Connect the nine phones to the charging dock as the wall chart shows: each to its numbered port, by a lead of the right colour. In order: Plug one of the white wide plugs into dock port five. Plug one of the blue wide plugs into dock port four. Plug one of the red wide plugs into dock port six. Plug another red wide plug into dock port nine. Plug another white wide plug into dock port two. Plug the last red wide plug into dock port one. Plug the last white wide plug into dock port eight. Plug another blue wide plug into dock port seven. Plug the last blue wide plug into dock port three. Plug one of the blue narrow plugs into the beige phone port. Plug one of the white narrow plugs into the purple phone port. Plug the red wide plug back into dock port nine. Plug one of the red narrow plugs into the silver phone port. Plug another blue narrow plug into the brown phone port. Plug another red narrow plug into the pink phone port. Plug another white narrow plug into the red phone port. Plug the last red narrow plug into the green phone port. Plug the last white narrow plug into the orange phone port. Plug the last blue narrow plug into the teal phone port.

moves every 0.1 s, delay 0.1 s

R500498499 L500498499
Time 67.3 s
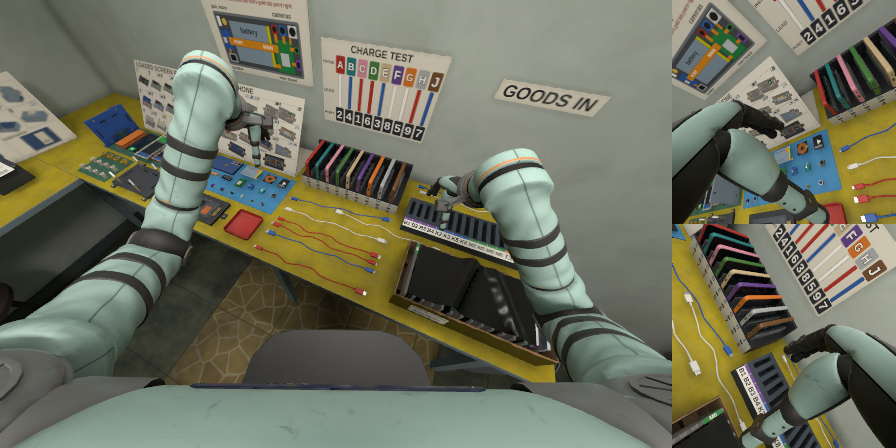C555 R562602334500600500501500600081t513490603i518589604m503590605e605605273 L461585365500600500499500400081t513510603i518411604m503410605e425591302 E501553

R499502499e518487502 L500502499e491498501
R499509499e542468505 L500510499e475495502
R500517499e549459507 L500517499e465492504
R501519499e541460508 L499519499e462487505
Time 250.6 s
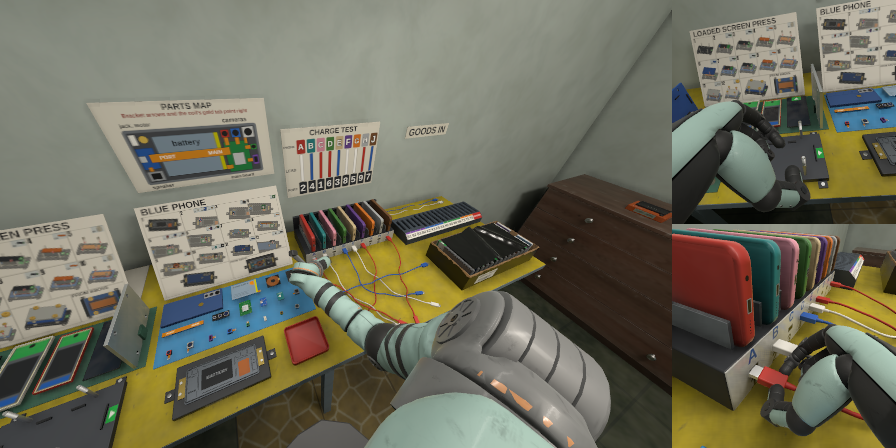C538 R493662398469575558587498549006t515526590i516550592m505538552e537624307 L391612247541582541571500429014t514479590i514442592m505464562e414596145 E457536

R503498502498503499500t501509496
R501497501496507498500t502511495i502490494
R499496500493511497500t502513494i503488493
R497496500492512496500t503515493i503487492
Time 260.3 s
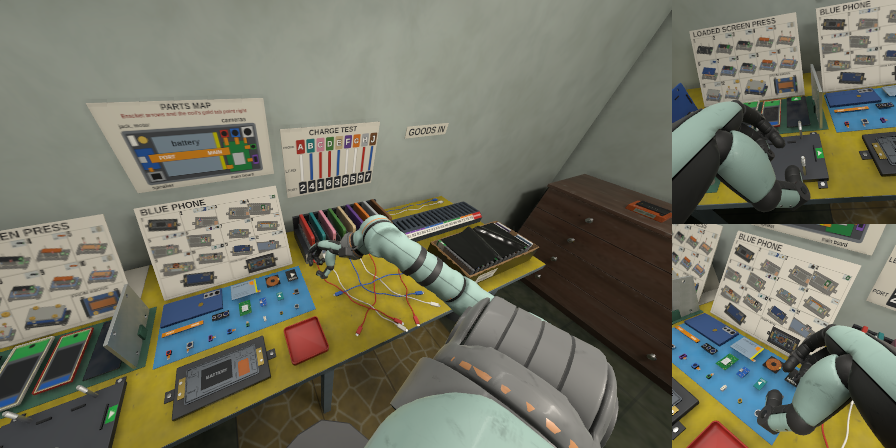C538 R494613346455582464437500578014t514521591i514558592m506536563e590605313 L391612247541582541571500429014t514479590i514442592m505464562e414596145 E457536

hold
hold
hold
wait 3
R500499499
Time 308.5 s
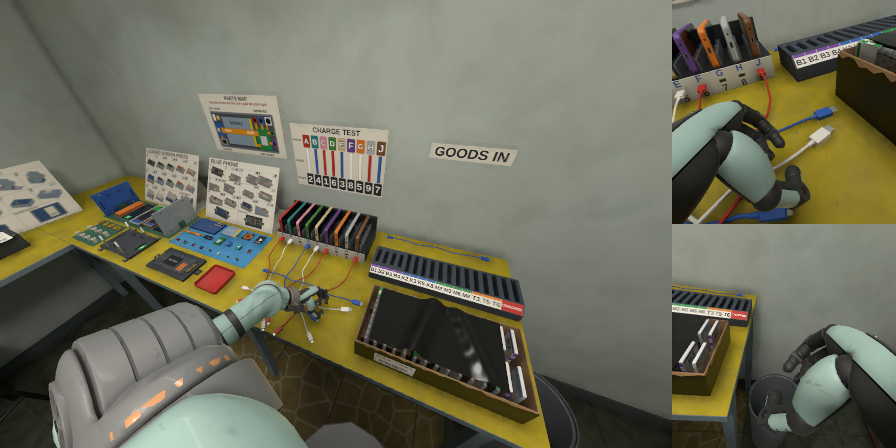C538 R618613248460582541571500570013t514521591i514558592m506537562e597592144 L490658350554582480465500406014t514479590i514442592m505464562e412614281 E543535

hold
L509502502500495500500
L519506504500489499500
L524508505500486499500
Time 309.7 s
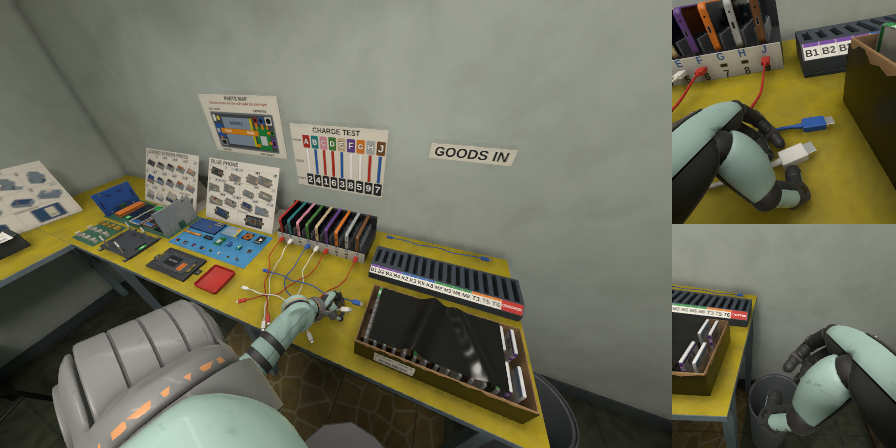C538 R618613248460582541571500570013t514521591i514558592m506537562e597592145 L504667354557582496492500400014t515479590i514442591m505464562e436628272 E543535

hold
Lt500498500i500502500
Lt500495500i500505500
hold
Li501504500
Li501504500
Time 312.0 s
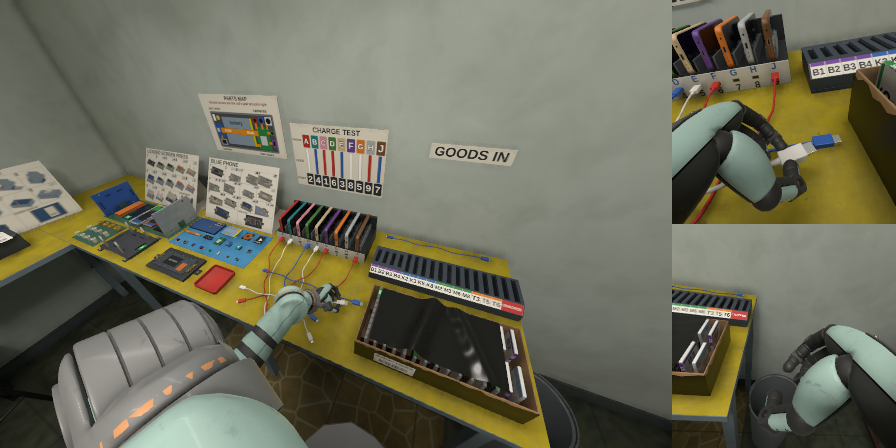C538 R618613248460582541571500570013t514521591i514558592m506537562e597592144 L501658354557582496492500400005t515474590i515449591m506464554e432627272 E543535

hold
hold
hold
hold
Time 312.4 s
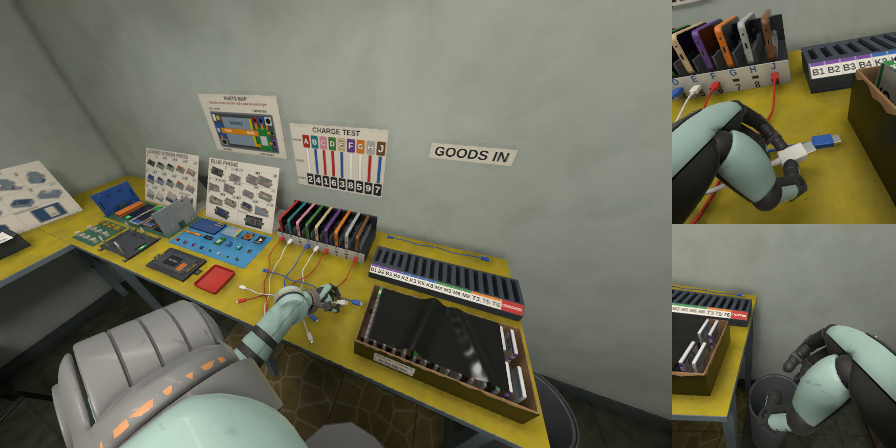C538 R618613248460582541571500570013t514521591i514558592m506537562e597592144 L501658354557582496492500400005t515474590i515449591m506463553e432627272 E543535

hold
L499493508500494499500
L499488517500488499500e516506502
L499490521500484499500e515506507
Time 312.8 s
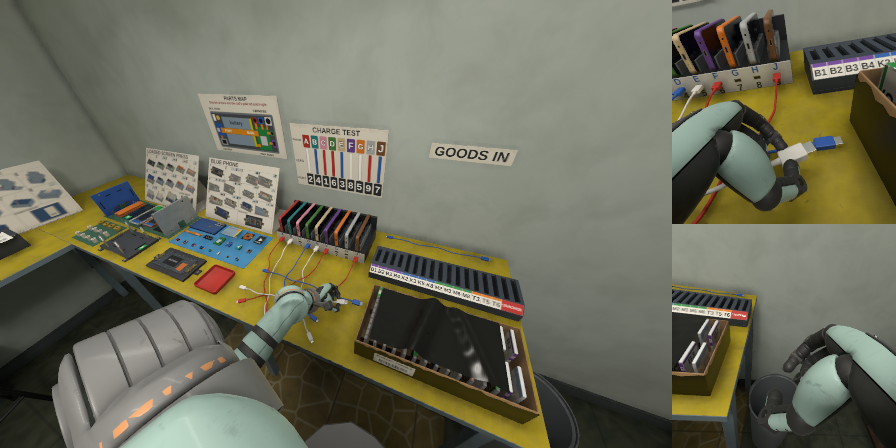C538 R618613248460582541571500570013t514521591i514558592m506537562e597592144 L501657355558581498496500400005t515474590i515449591m506463553e434628272 E543535

L500495524501482499500e514505510
L500498526501481499500t500492496i502509495e515504512
L499500525501481499500t500490495i502511494e516504513
L499502525501481499500t501488494i503512493e517504513
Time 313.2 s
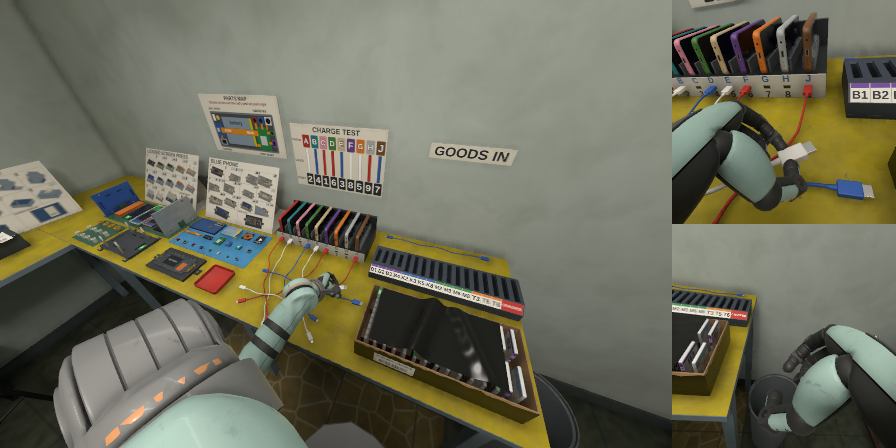C538 R618613248460582541571500570013t514521591i514558592m506537562e597592144 L501654366558580513522500402005t515474590i515449591m506463553e440630276 E543535

L500503525501481499500t501486493i503514492e518503515
L501503525501481499500t502485492i502515490e518501517
L500504525502481499500t502483491i498516489e518501519
L500504525502481500500i502516489e518500521
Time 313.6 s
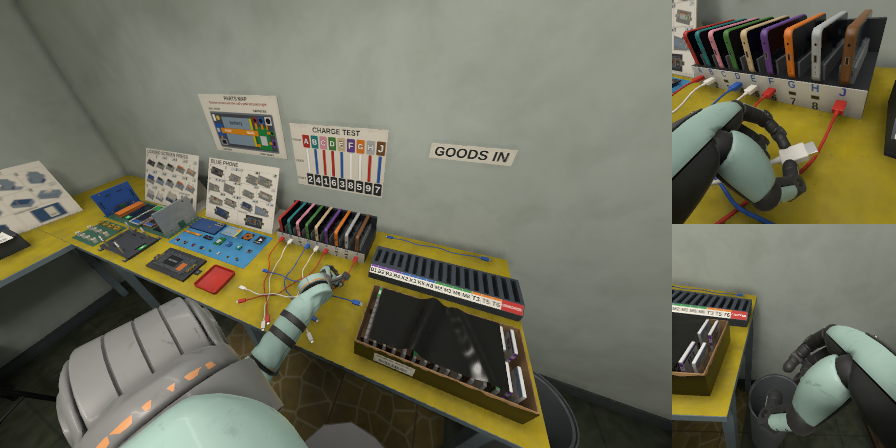C538 R618613248460582541571500570013t514521591i514558592m506537562e597592144 L501656379552579532552501414005t515474590i516449592m506463553e449631285 E543535

L501504525501481500500e519498524
L502504525501480499500e520496526
L503504524502481499500e525496524
L504505524502483500500e529496521
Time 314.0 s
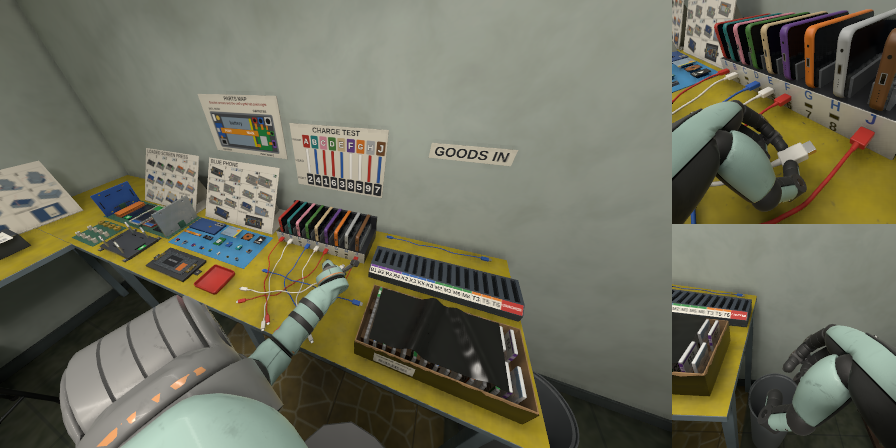C538 R618613248460582541571500570013t514521591i514558592m506537562e597592144 L502659391541578548574502433005t515474590i515449591m506463553e459630295 E543535

L505505523501486500500e526493522
L506504518500492500500e517492520
L504503513
L502502507t502484491i503515491
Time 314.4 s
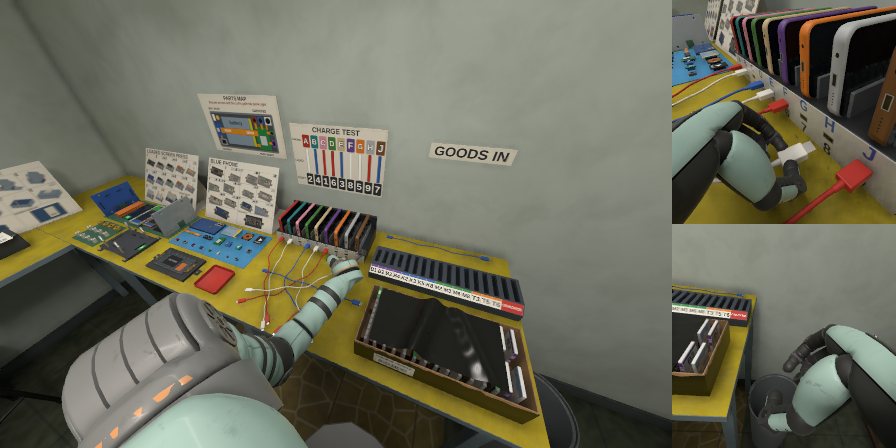C538 R618613248460582541571500570013t514521591i514558592m506537562e597592144 L504661400532577555584503446005t515474590i515449591m506463553e466627304 E543535

L500499502t501489494i502511494m500499499
Lt501492496i502508496
hold
hold
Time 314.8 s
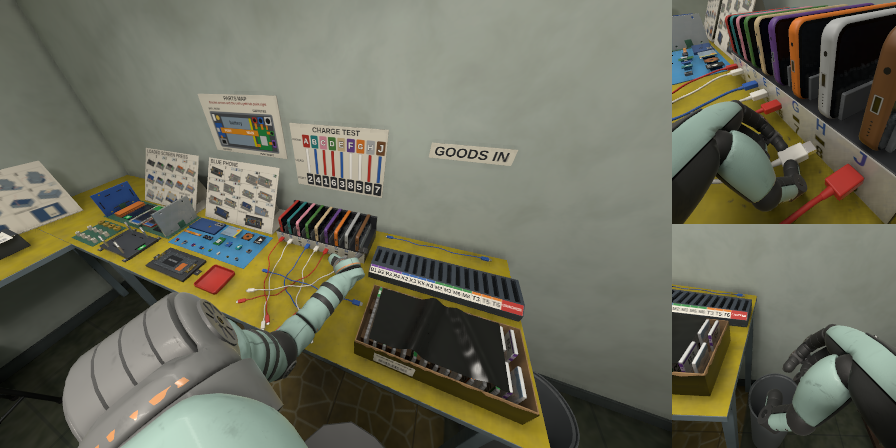C538 R618613248460582541571500570013t514521591i514558592m506537562e597592144 L504662402532577555584503446006t515474590i515449592m506462552e467626304 E543535

Li501508496
L499499500
L500499502502497498500
L501499505503495497500
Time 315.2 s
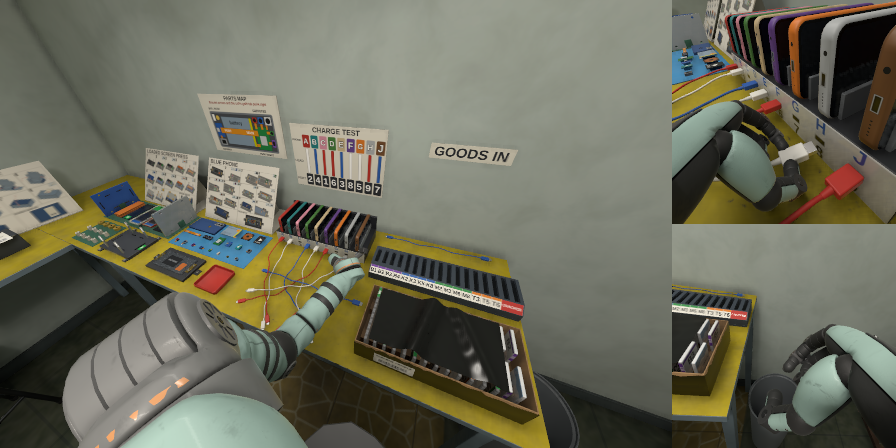C538 R618613248460582541571500570013t514521591i514558592m506537562e597592144 L504662402532577555585503447006t515474590i516449592m506462552e468626304 E543535

L502499505502496498500
L502499504
L500500502
L499501501
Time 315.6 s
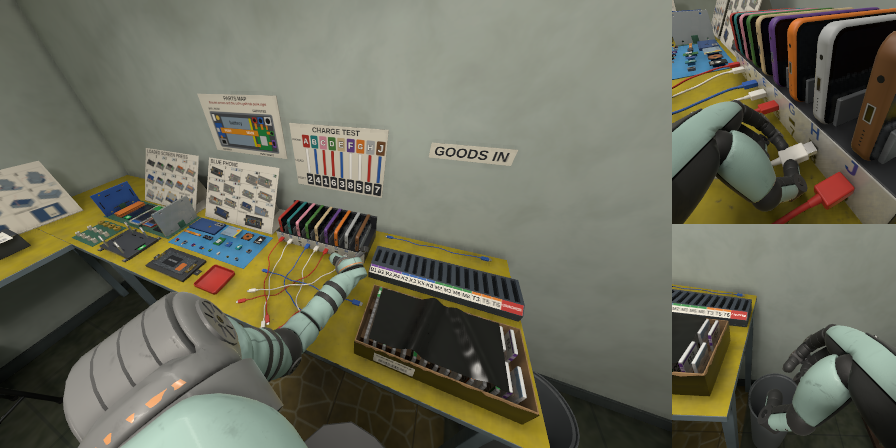C538 R618613248460582541571500570013t514521591i514558592m506537562e597592144 L505662404532575559587502451006t515474590i516449592m506462552e470626306 E543535

L498501501
L497500501
L497499502499499500500
L497498502498498501500
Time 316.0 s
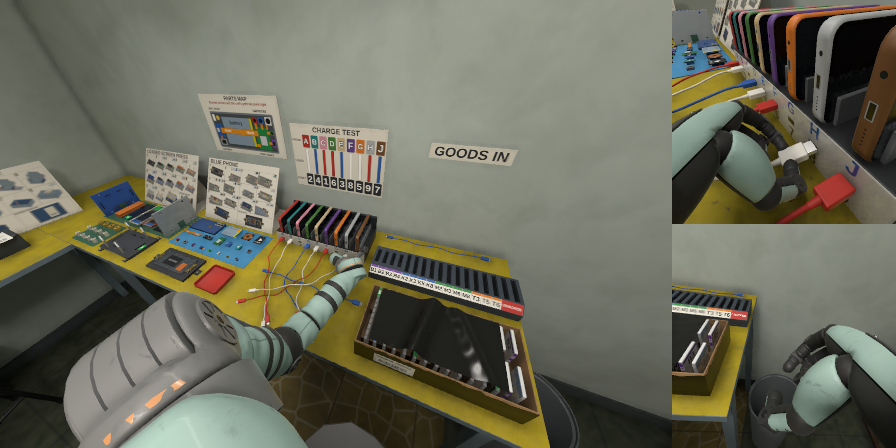C538 R618613248460582541571500570013t514521591i514558592m506537562e597592144 L505663405532575559587502451006t515474590i516449592m506462552e470625306 E543535

L499497500496494502500
L502496499494489503500t502491496i501509494m500500501
L503496499492488504500t503489495i502511493
L503496500492490504500t503487494i502513492
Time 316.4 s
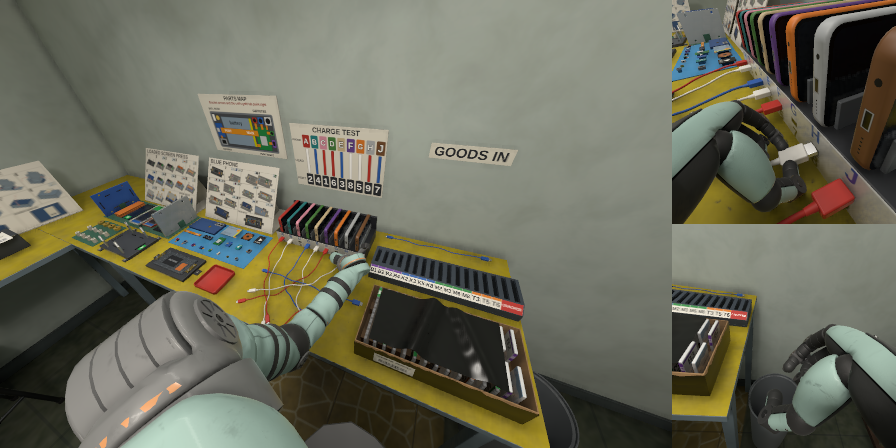C538 R618613248460582541571500570013t514521591i514558592m506537562e597592144 L505662405524579557591502459006t514474590i515450592m505462552e475624308 E543535

L502497501t503485493i503514491
L501498501501500500500t503483492i501516490
L500499501502502499500t504483491i501516489
hold
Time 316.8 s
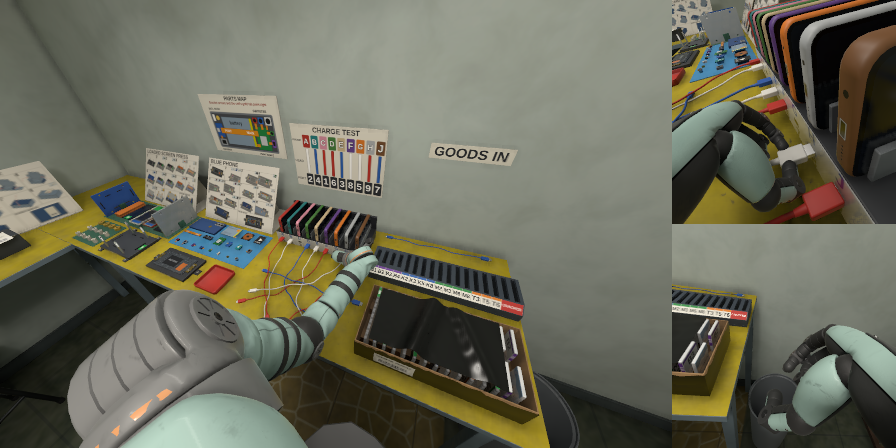C538 R618613248460582541571500570013t514521591i514558592m506537562e597592144 L505661405517583554594503466006t514474590i515449592m505462553e481622310 E543535

L500499501
hold
Lt504481490i504518488
Lt506476484i506522482
Lt505475483i506523481
L501499502t505473482i506524480
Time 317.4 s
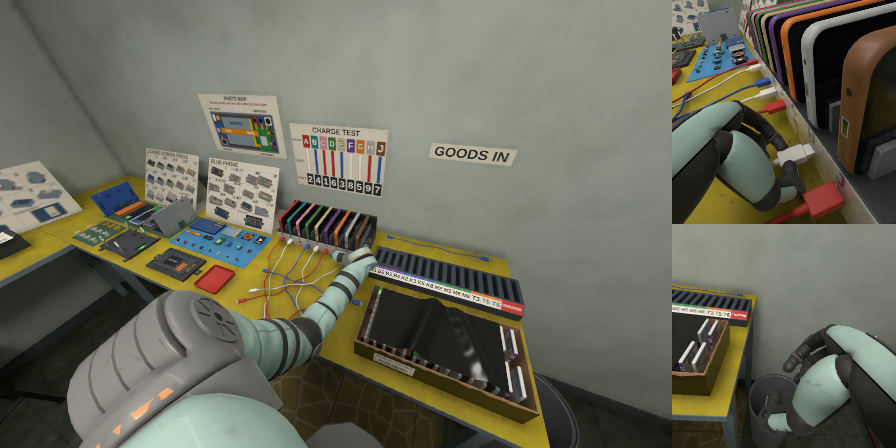C538 R618613248460582541571500570013t514521591i514558592m506537562e597592144 L506661405518582554594502465006t514474590i515449592m505462553e480622310 E543535

L501499502500499500500
L501499503500498500500
L501499504500498500500
hold
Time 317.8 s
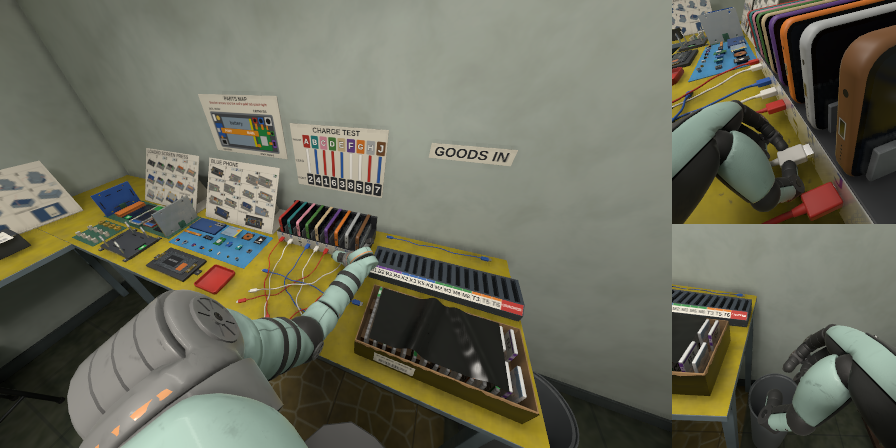C538 R618613248460582541571500570013t514521591i514558592m506537562e597592145 L506662405517582554594502467005t513473590i515449592m505462553e481621311 E543535

hold
hold
L502498504500497500500
L502498505500495500500
hold
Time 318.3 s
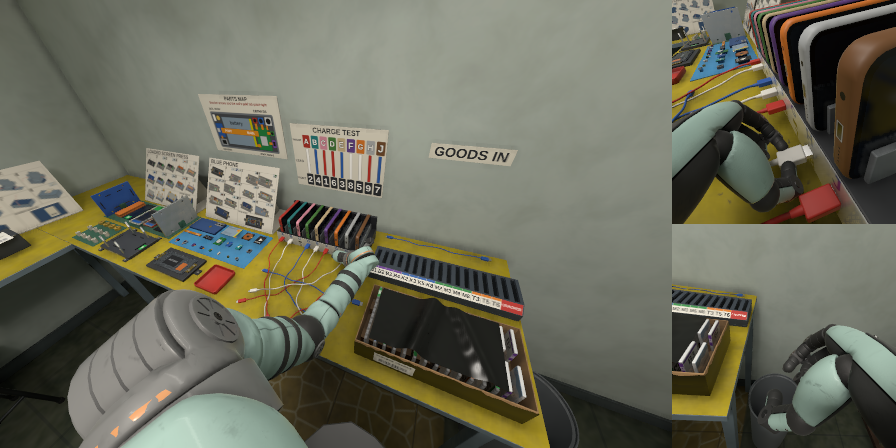C537 R618613248460582541571500570013t514521591i514558592m506537562e597592145 L506661406516582555595503469005t512473590i515449592m505462553e483621311 E543535

Lt509474482
hold
hold
L502500505
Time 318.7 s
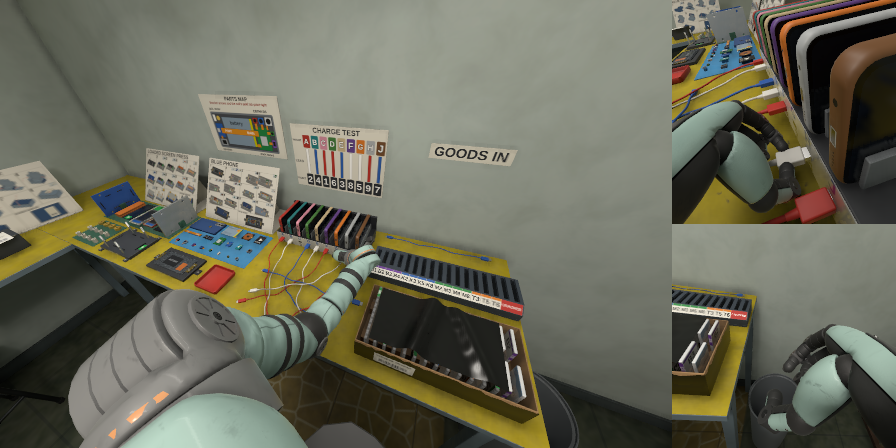C537 R618613248460582541571500570013t514521591i514558592m506537562e597592145 L506661406515582555596503470005t511473590i515449592m505462553e483620312 E543535

L502500506
hold
Lt510474481
hold
Lt508475482
Lt506480488i504521486
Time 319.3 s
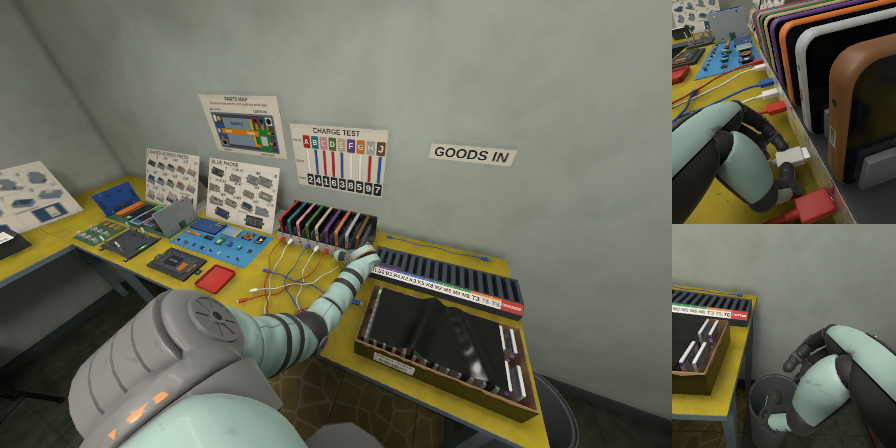C537 R618613248460582541571500570013t514521591i514558592m506537562e597592145 L506661407515582555595503470005t510472590i515449592m505462553e484620313 E543535

L501499503t502492497i501508496
L499499500500500500500t500501500i500499500
Lt501502500
L499500498500500499500t501503500i500498500
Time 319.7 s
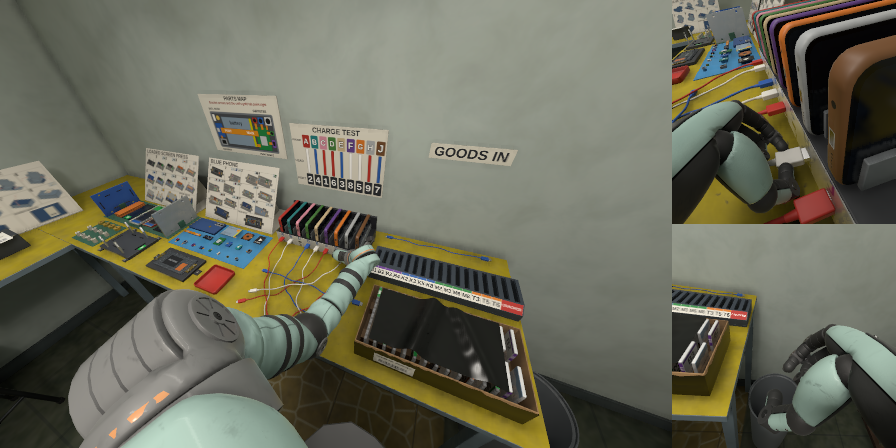C538 R618613248460582541571500570013t514521591i514558592m506537562e597592144 L506661406515582555595503470005t510473590i515448593m505462553e483620311 E543535

L497500491500502498500t501504501i500498500
L495500485500505497500t500505501i500497500
L496499489i500497499
Lt501501500m500501501
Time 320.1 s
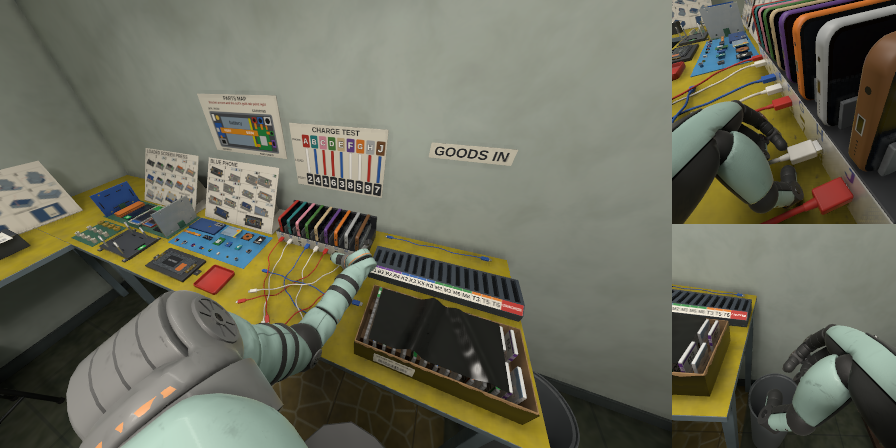C538 R618613248460582541571500570013t514521591i514558592m506537562e597592144 L505661402520582554594500466011t510477591i515445593m505462553e480623307 E543535

L499499499t503500500i500500499m500501504
Lt503499500m500500505
Lt504498500i500503500m500501508
L498500500t502495500i500505500
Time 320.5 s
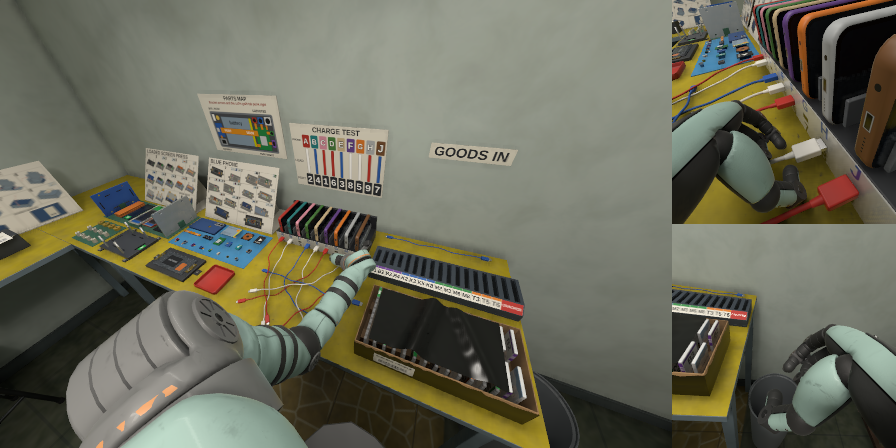C538 R618613248460582541571500570013t514521591i514558592m506537562e597592144 L505661401520582554594500466011t513477591i515444592m505463557e479624306 E543535

L497500501i500505500
Li500505500
Li500504500
Lt500499500
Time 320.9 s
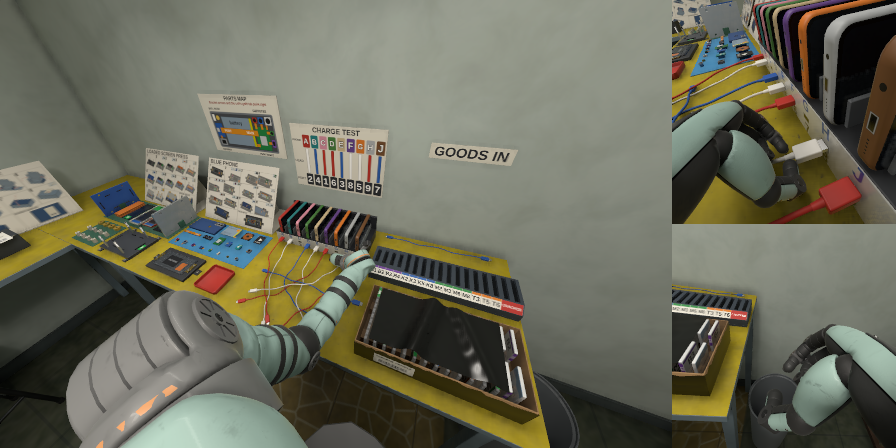C538 R618613248460582541571500570013t514521591i514558592m506537562e597592144 L504662402520582554594500466003t514472591i515450592m506464562e479624306 E543535

L501498499500499500500t500498500
Lt500501500
L501498499500499500500t501494497i501507497m500500499
L501498500t502488493i503512492m500500497
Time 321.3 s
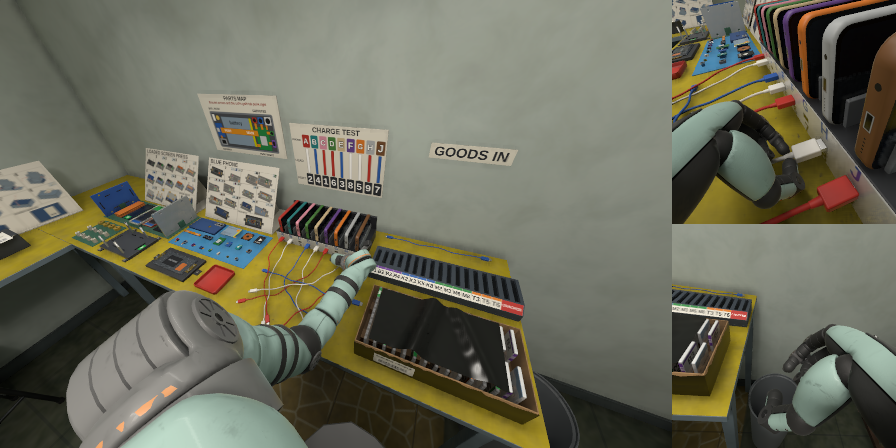C538 R618613248460582541571500570013t514521591i514558592m506537562e597592144 L505661401519582554594500467001t515471590i515453592m506464562e480624306 E543535

L501498502t502487492i503514491
L501499503t501489494i502512493m500500497
L500499504t501490495i502511494m500500497
L501499506t501491496i502510495
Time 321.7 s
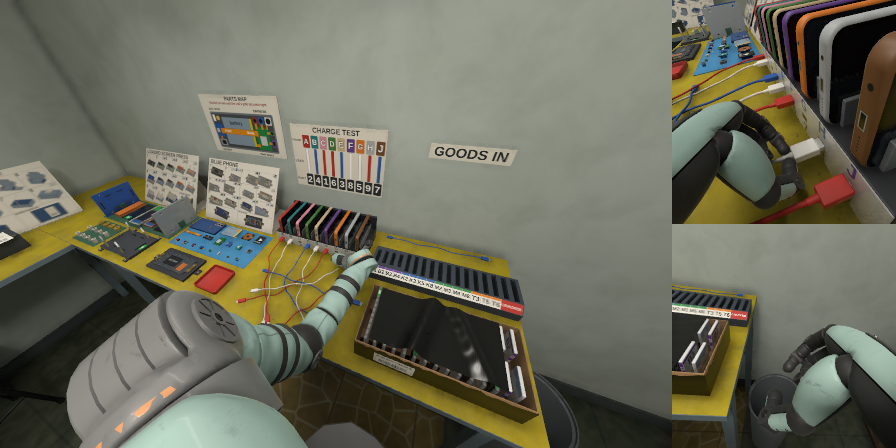C537 R618613248460582541571500570013t514521591i514558592m506537562e597592145 L505661402519582555595500467000t515471591i517453592m506464558e481623307 E543535

L502499507t501492496i500509496m500500497
L503499508t501493496i500508496
L503500508t501494497i501507497m500500497
L503500509i501506497
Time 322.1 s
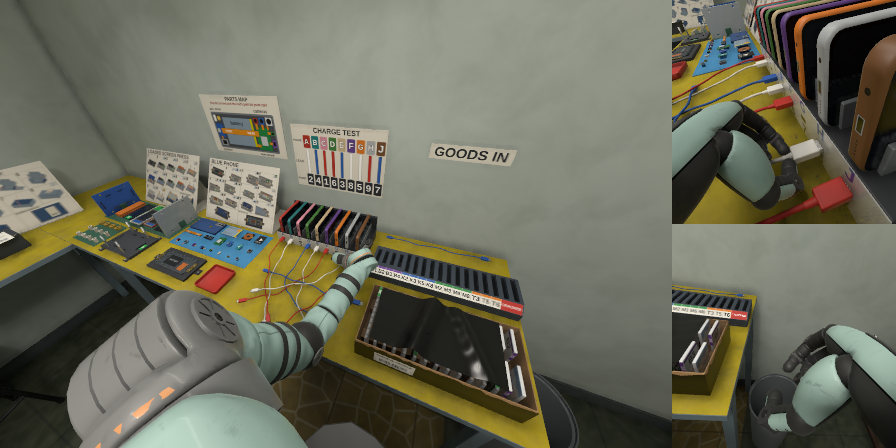C537 R618613248460582541571500570013t514521591i514558592m506537562e597592145 L506661403519582555595500467000t514471590i515453591m506464555e481623308 E543535

L502500507t501495498i501506498m500499498
L502499507i501506498
Lt501493497i501507497
hold
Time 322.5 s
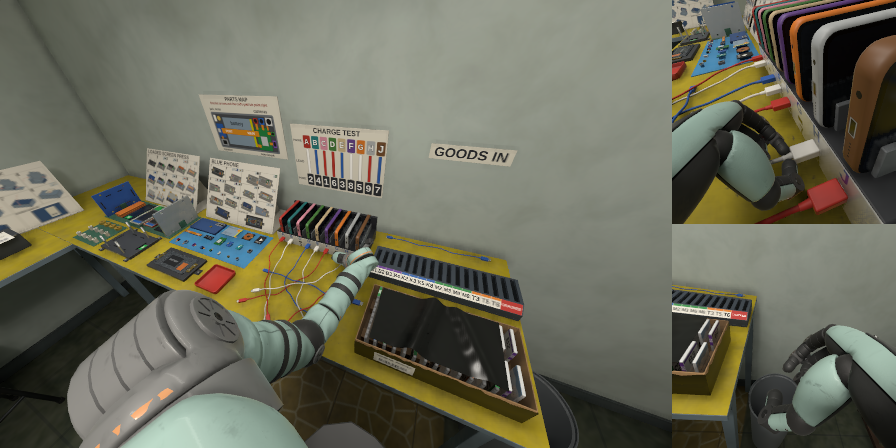C537 R618613248460582541571500570013t514521591i514558592m506537562e597592145 L506661404519582555595500468001t514472591i516453591m506463553e482622310 E543535

hold
L500500503t501494497i501505498
L499500501t501499499i500499500m500501504
L499500500t500505501i499491501m500500505
L499498499t500507500i498489500m500502507
L497489493t500507500i499488501m500500505e496504495
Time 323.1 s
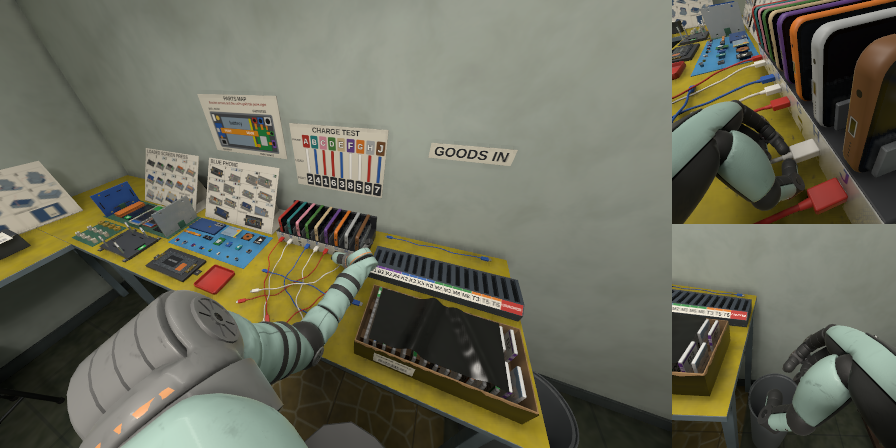C538 R618613248460582541571500570013t514521591i514558592m506537562e597592144 L506661403519582555595500467002t514472590i516452591m506463556e481623308 E543535

L494480487500501500500i499493500m500500505
L493478484500506500500i500498500
L493480484500511500500i500501500
L494485485500515500500e471509488
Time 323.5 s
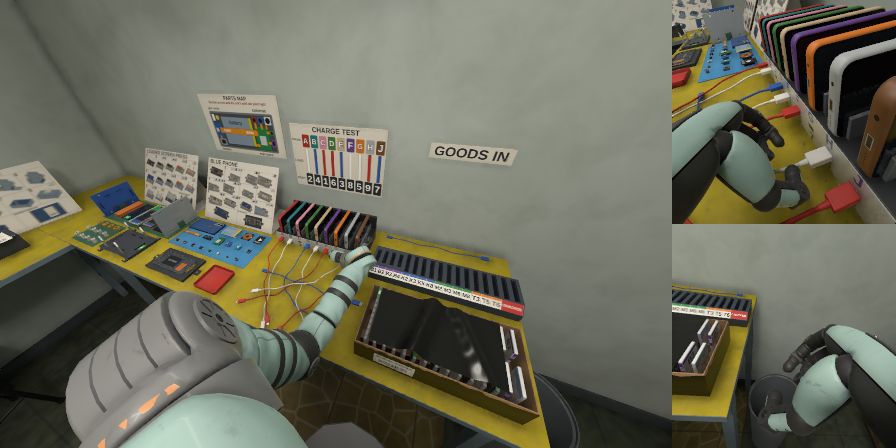C538 R618613248460582541571500570013t514521591i514558592m506537562e597592144 L504655398521582554593500464014t514479590i514441591m506464562e478626302 E543535

L495490487500517500500e463506494
L496493487500518500500e463504494
L497495486500519500500
L497496485499518500500e472503489
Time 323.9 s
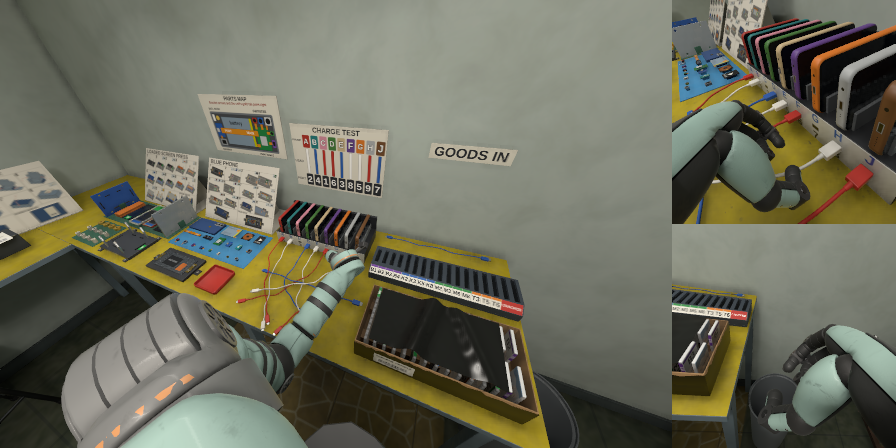C538 R618613248460582541571500570013t514521591i514558592m506537562e597592144 L503650392533582547582500442014t514479590i514442591m506463563e464629298 E543535

L496496485500518499500e472502489
L496497485500518499500e468499492
L496498485500518500500
L496498485500518500500
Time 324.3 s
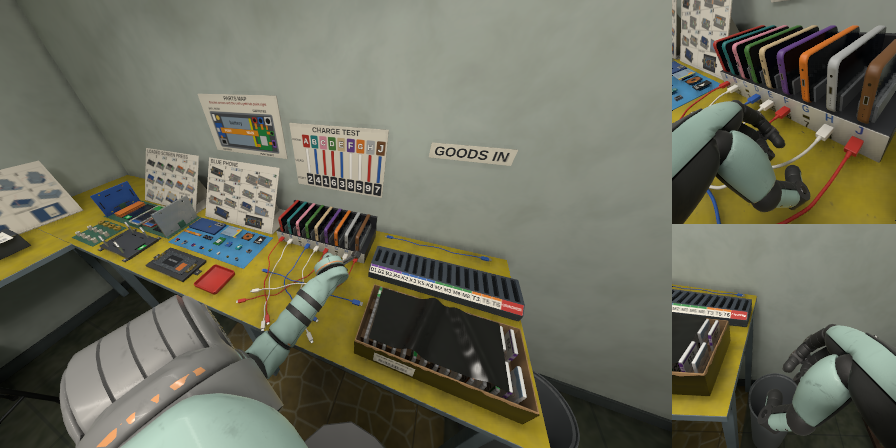C538 R618613248460582541571500570013t514521591i514558592m506537562e597592144 L502649385545582536563500422014t514479590i514442591m506463563e451629294 E543535

L496499485500519500500
L497499485499519499500
L497500485499518499500
L497501485500518500500
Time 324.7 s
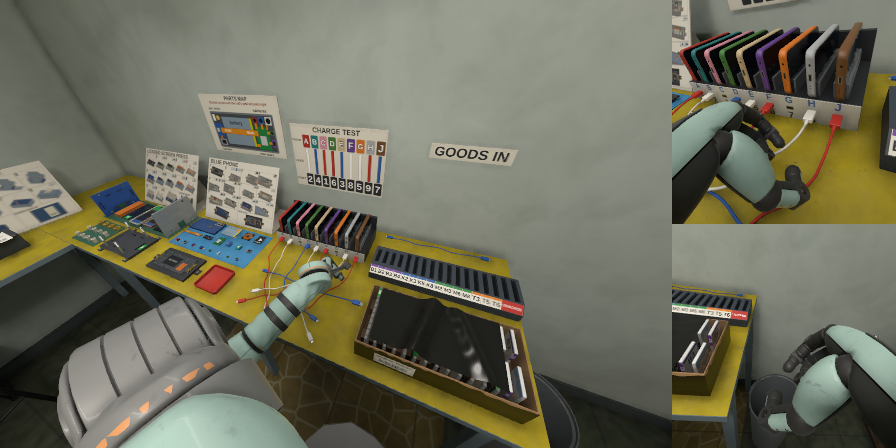C538 R618613248460582541571500570013t514521591i514558592m506537562e597592144 L501649378553582522538500408014t514479590i514442591m506463563e436626293 E543535

L497501486500518500500e466481507
L497502486500518499500
L498503486500518499500
L499505487499518500500
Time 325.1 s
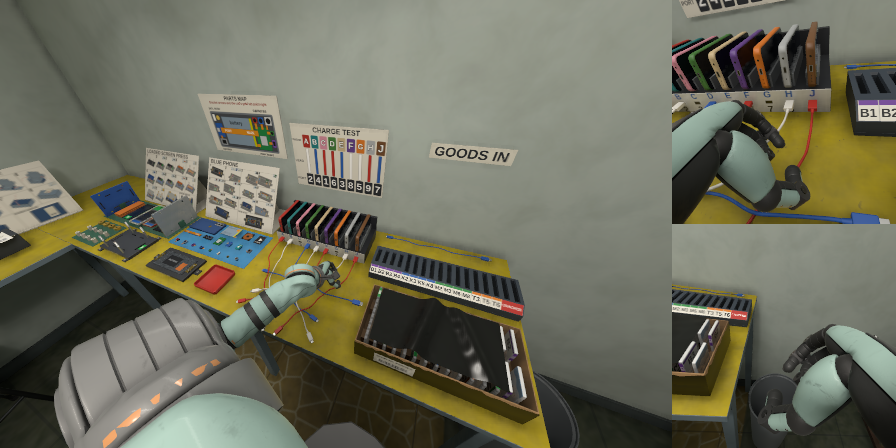C538 R618613248460582541571500570013t514521591i514558592m506537562e597592144 L501650370557582505509500400014t514479590i514442591m506463563e420616296 E543535

L500507488499519500500
L502509491500519500500
L505510493500518500500
L507511495500516499500
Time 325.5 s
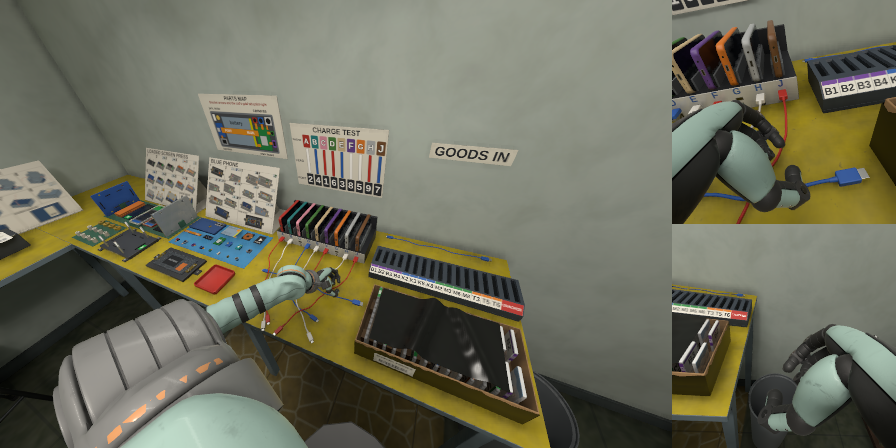C538 R618613248460582541571500570013t514521591i514558592m506537562e597592144 L501654365556582491484500401014t514479590i514442591m506463563e414609302 E543535

L507511497500513499500
L504506498500507500500
hold
hold
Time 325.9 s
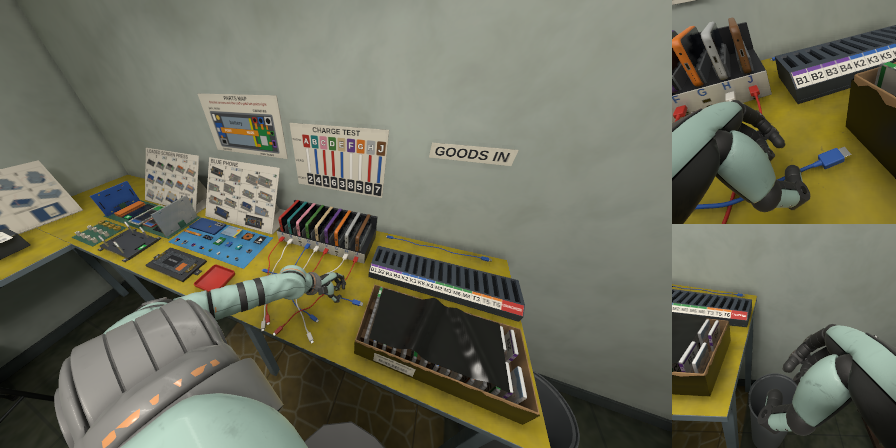C538 R618613248460582541571500570013t514521591i514558592m506537562e597592144 L504658363554582481466501406014t514479590i514442591m506463563e413602310 E543535

hold
hold
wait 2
L500499499
hold
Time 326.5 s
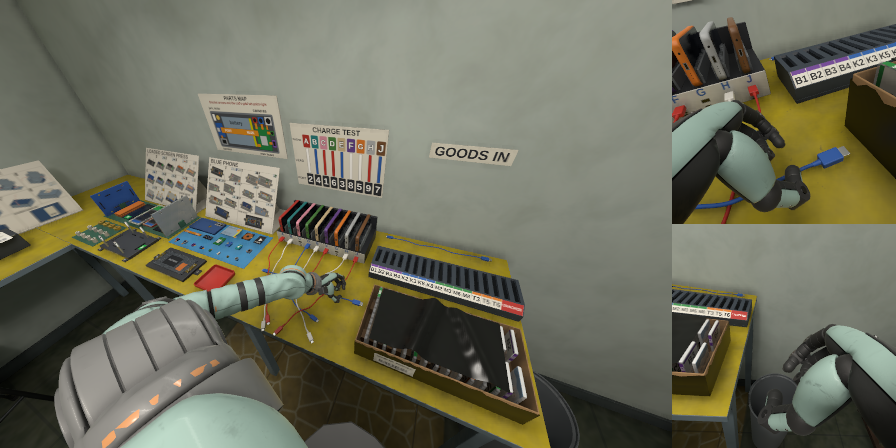C538 R618613248460582541571500570013t514521591i514558592m506537562e597592144 L504658363554582481466500406014t514479590i514442591m506463563e413602310 E543535

hold
L509503497500501500500
L519509494499503500500
L521513494500503500500
L517514495500502500500
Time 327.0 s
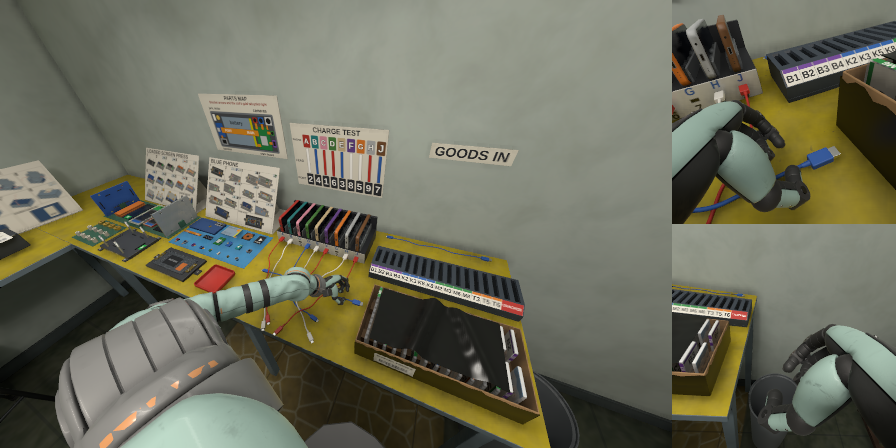C538 R618613248460582541571500570013t514521591i514558592m506537562e597592144 L508661362554582479464500407014t514479590i514442591m506463563e417605311 E543535

L511512496
L504510498
L501505499
hold
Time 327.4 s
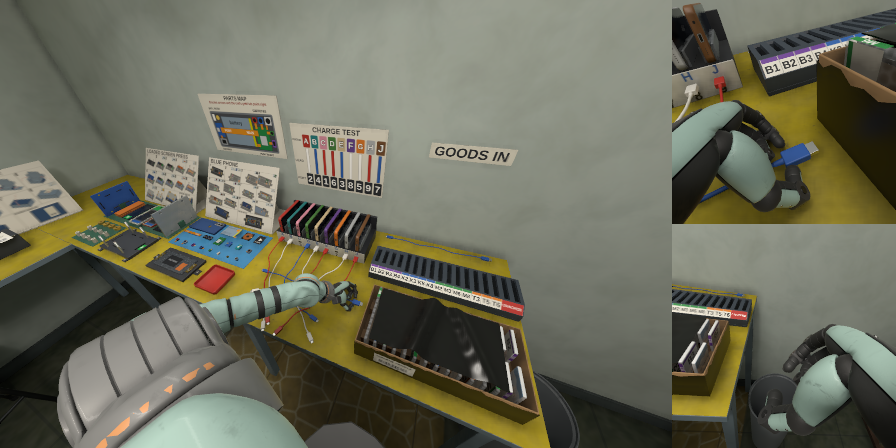C538 R618613248460582541571500570013t514521591i514558592m506537562e597592144 L513667360553582478462499407014t514479590i514442591m506463563e421610311 E543535

L499500499
hold
Lt500498501i500502501
Lt500496501i500504501
hold
Lt500496500i501505500
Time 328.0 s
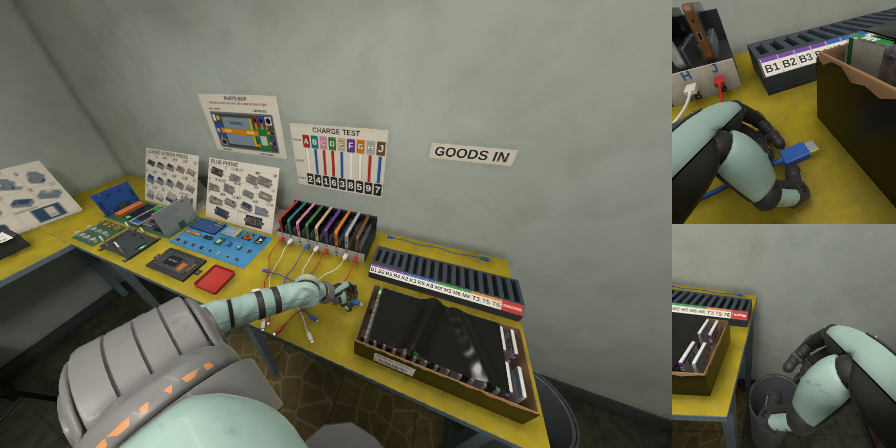C538 R618613248460582541571500570013t514521591i514558592m506537562e597592144 L514667360553582478462500407012t515478591i514444591m506463563e422610311 E543535

Li501505500
Li500505500
Lt499499500i499501500
Lt500496497i501505497m500500498
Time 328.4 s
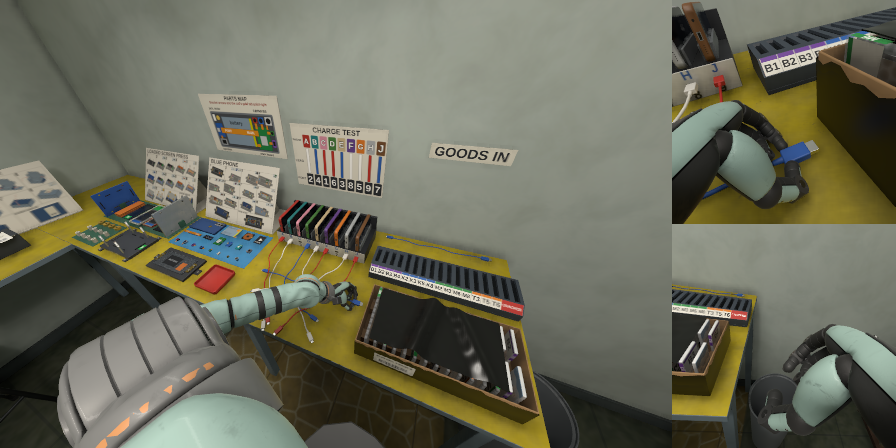C538 R618613248460582541571500570013t514521591i514558592m506537562e597592144 L514667360553582478462500407006t515475591i515449592m506463563e422610311 E543535

Lt500489494i502511493m500500497
Lt501484491i503516490
L499499500i503515491m500500497
L499496500t501483492i503516491m500500497
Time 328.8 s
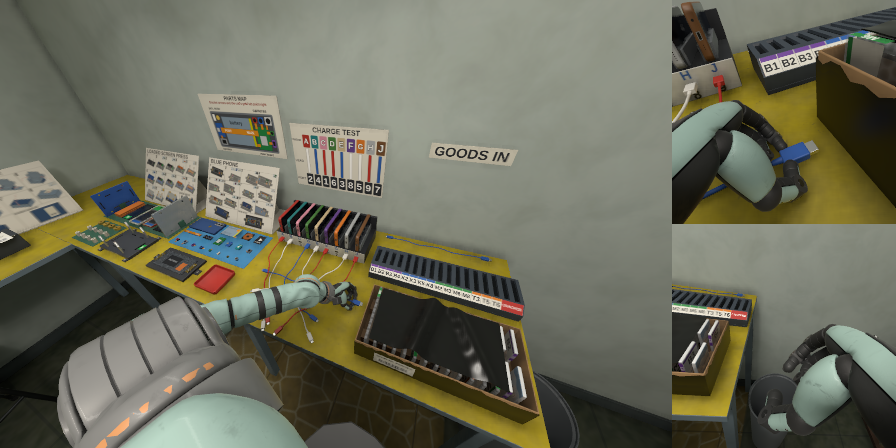C538 R618613248460582541571500570013t514521591i514558592m506537562e597592144 L514667360553582478462500407005t515474590i516450591m506463560e422610311 E543535

L499491500t501485493i502515492
L497486500t501489495i501511494m500500497
L495483501t501493497i501508496
L494481502i501508496m500500497
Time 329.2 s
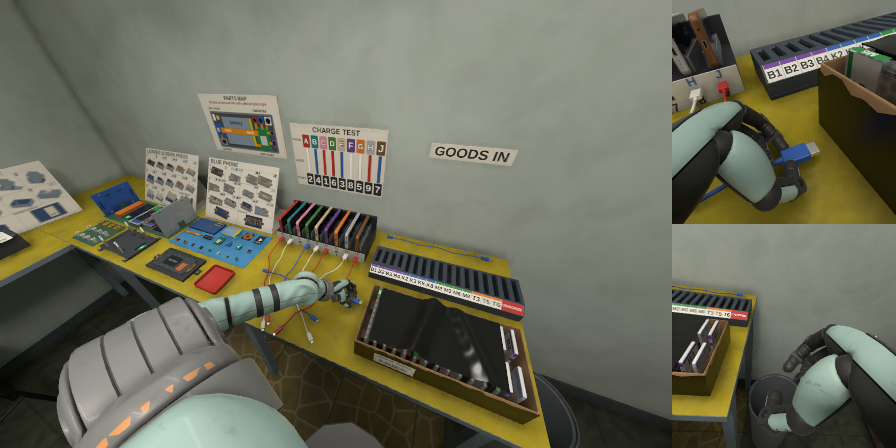C538 R618613248460582541571500570013t514521591i514558592m506537562e597592144 L513663360553582478462500407005t515474590i515450592m506463557e420609311 E543535

L493482502
L495489501m500500498
hold
hold
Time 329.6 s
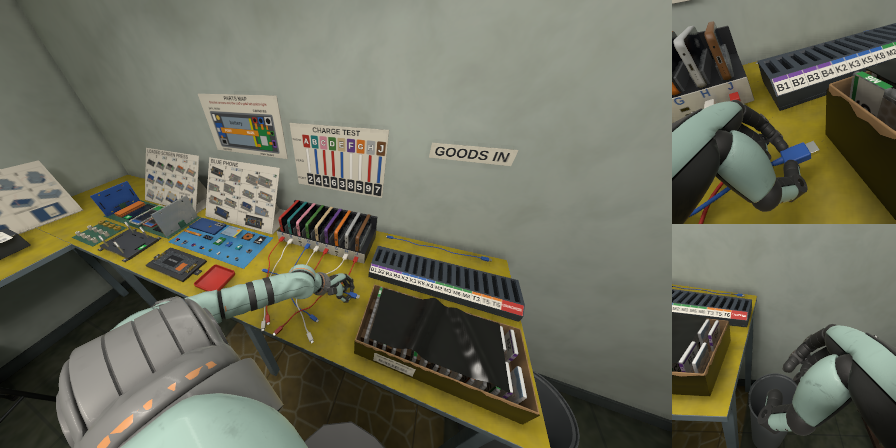C538 R618613248460582541571500570013t514521591i514558592m506537562e597592144 L511658361553582478462500407005t515474590i515450592m506463554e417605312 E543535

L503490499499500497500m500499499
L506481497498500494500
L507476496497501492500
L507475496496500491500
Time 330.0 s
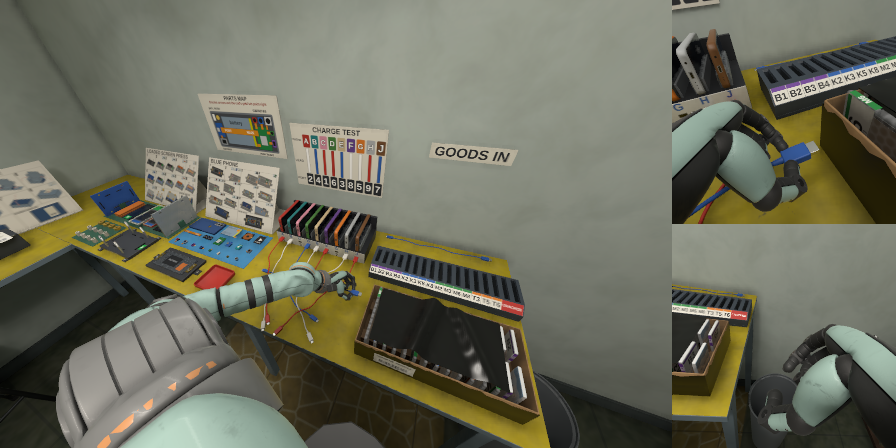C538 R618613248460582541571500570013t514521591i514558592m506537562e597592144 L513653360558578476462500407006t515474590i515450592m506462553e416604312 E543535

L507474497497500492500
L505471497497500493500
L505463497497499492500
L506455497497499491500
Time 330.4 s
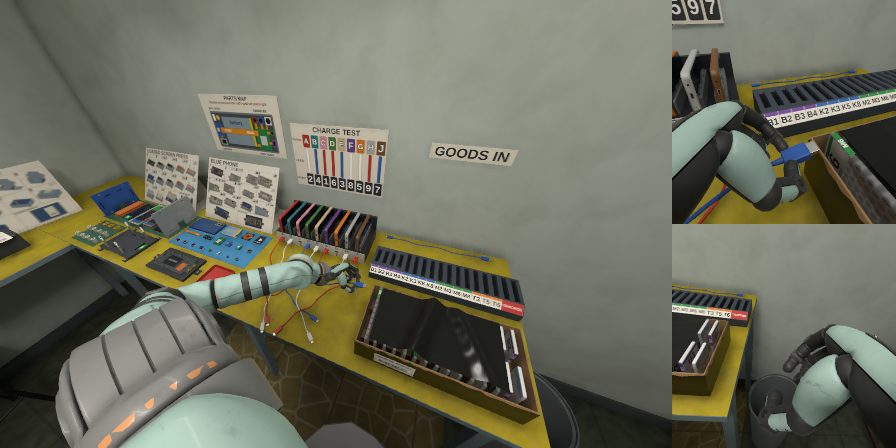C538 R618613248460582541571500570013t514521591i514558592m506537562e597592144 L516640359567569473462500407006t515474590i515450592m506462553e414600314 E543535

L507451496497499490500t501492496i502508495
L506448496496498489500t501490495i502510494
L504447497496498490500t501488494i502512493
L502446498497499491500t501486493i501513492
